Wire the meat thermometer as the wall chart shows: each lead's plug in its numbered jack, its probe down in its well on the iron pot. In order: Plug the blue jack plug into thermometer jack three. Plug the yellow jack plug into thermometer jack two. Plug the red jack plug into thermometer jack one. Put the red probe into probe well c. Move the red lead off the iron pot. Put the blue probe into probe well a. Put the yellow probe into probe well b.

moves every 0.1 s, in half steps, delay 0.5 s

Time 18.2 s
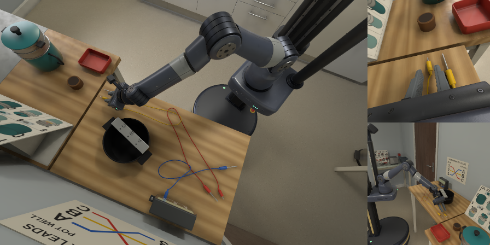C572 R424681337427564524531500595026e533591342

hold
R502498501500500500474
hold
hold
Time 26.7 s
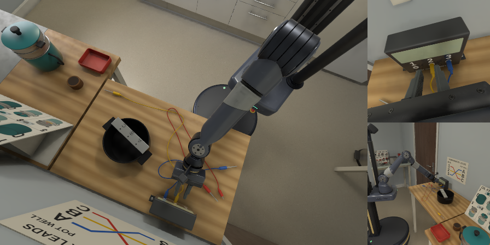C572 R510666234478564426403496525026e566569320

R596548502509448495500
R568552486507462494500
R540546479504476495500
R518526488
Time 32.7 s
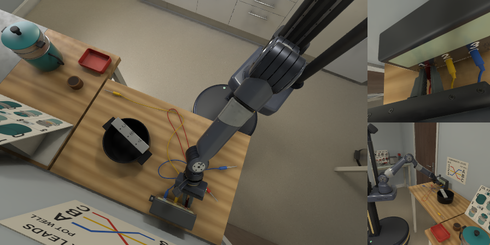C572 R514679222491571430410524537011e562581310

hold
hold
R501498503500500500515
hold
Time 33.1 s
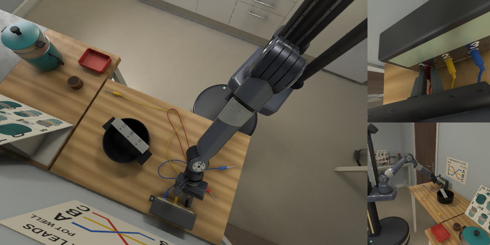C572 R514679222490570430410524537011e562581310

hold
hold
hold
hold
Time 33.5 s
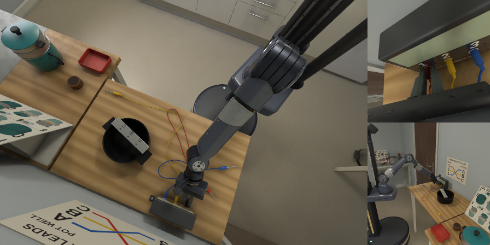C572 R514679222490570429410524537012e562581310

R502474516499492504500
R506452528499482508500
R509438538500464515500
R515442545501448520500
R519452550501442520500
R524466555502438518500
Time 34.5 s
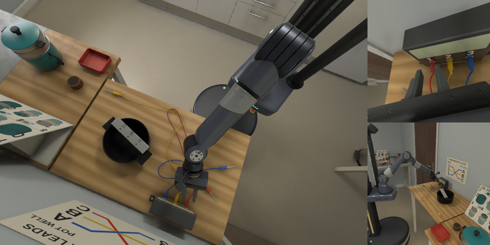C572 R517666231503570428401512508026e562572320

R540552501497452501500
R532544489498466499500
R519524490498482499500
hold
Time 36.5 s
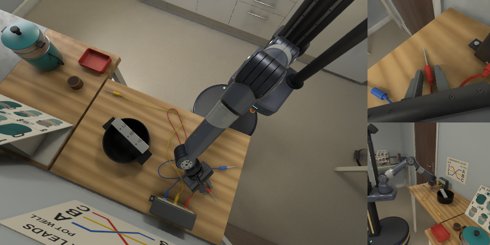C572 R538686234546571447425500434026e555588310

hold
hold
hold
R496472505497500503500
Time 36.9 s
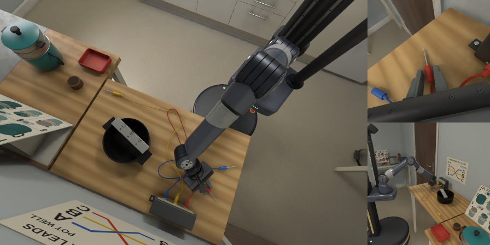C572 R537686234546571447425500434017e555587310

R490444509493500508500
R474420518486494520500
R459414527481486531500
R443414535477480542500
R434424543475478546500
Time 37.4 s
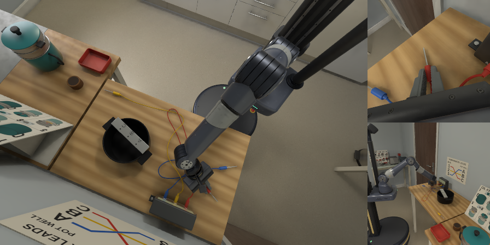C572 R537684235546571446425499434013e555586311

R430436547478476549500
R429446549481476553500
R429452549483474554500
R430456547485472554500
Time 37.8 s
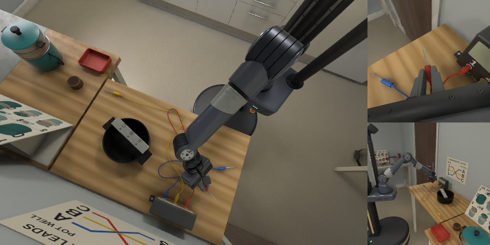C572 R530669239537572441431479431013e558577317

R430460546489472556500
R432464546493474555500
R431466548495472556500
R431468548498472555500
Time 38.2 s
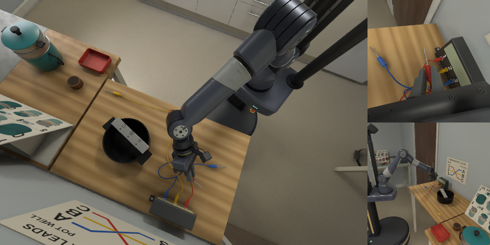C572 R513655250518573434464443426013e561566331

R431470548502474555500
R429472549504472555500
R428472551506472556500
R425474554508474557500
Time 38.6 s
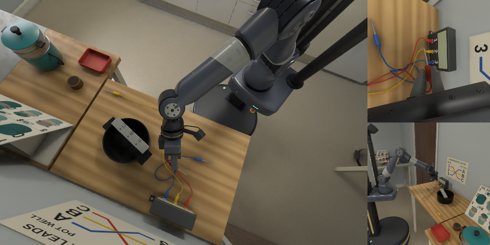C572 R500648259504573432501432427013e561563336

R421474557510474556500
R419476558513476555500
R413482562516478552500
R410488565518482548500
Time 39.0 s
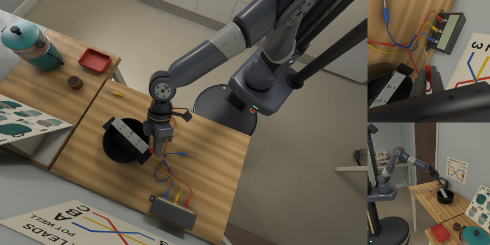C572 R485641270488573432543443430013e561561342

R415508563517486539500
R426526557514490529500
R451540537510496513500
R477540519
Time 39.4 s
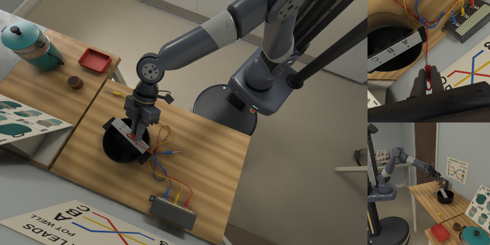C572 R465636284469570436576478439013e557562347

R495526507501502498500
hold
hold
hold
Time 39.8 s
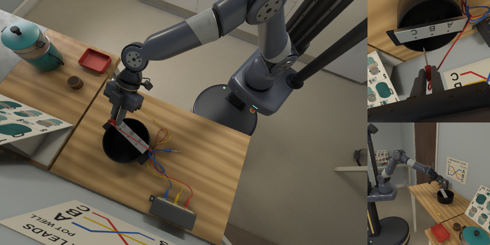C572 R449641296460569440583500445013e549568350

hold
R503498499
hold
R503498499
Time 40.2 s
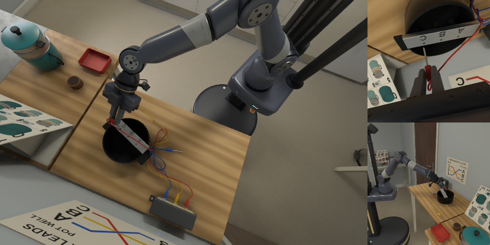C572 R448644297460570441583500444013e547570350

hold
hold
hold
R503508499
R501516496502500501500
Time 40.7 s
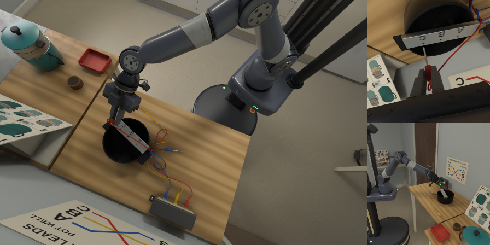C572 R448644296460570441583500444013e547570350

R501516498
R502510501
R501510503
R501512503
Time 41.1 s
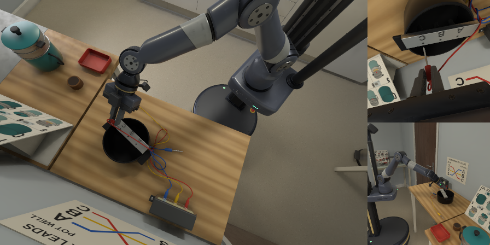C572 R448644296460570441583500444013e547570350

hold
hold
R502498501
hold
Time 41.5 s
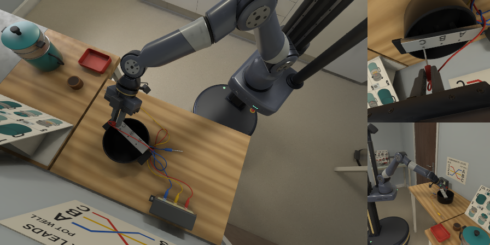C572 R448648296460570441583501444013e546571349

hold
R502512501
R502526501
R502534501
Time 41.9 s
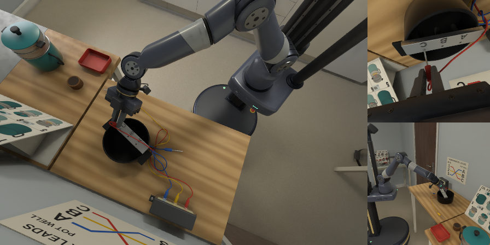C572 R448650296460570441583501444013e546571349

R501534503
R502538501
R502540501
R502538501
R502528501
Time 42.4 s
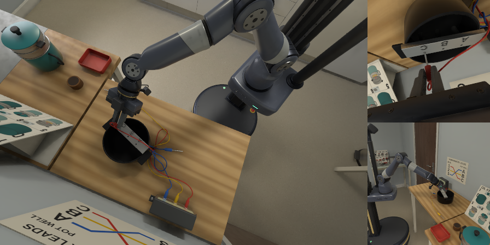C572 R448652296460570441583500444013e545572349

hold
hold
R502508501
R502504501
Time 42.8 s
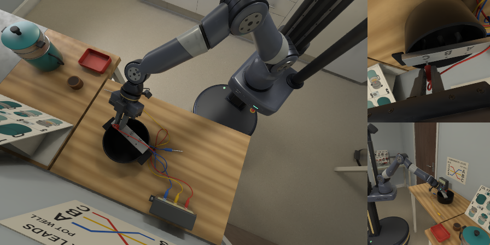C572 R448659296460570441583501444013e542575348

R502500501
R502498501
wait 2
R501498503500500500513
hold
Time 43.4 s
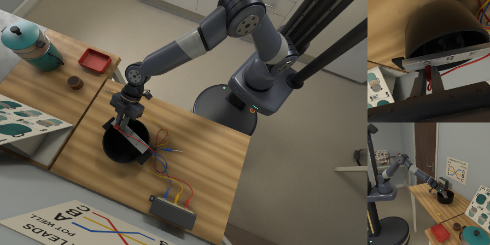C572 R448660295460570441583501444013e542575348

hold
hold
hold
hold
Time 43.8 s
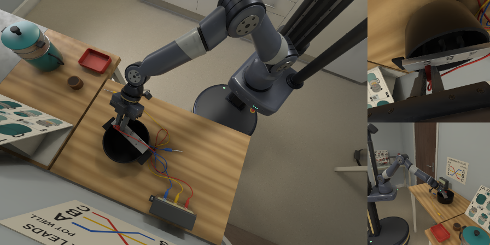C572 R448660295460570441583501444013e542575348

R511486511
R520474519
R535466520497500501500
R548470515497500503500
R559478502494500504500
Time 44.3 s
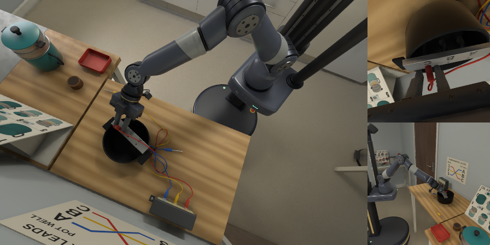C572 R448660296460570441583500444026e542575348

R569490484494500504500
R574502465492500503500
R577510451491500505500
R570518444491500505500
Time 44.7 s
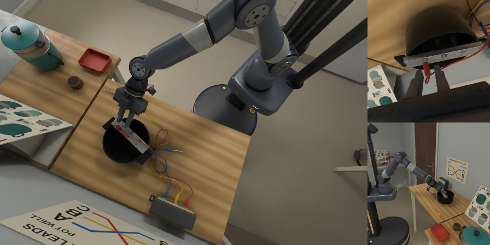C572 R455655299459569440583501444026e548568351

R560524440494500504500
R537524450
R519522462497498501500
R507512483
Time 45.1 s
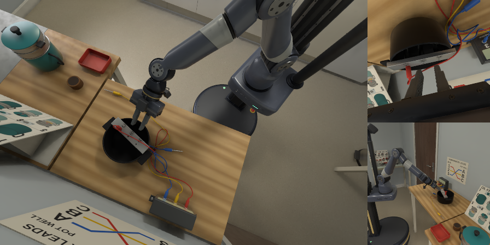C572 R470654292456564436583500444026e557562349

R501504496
hold
hold
hold
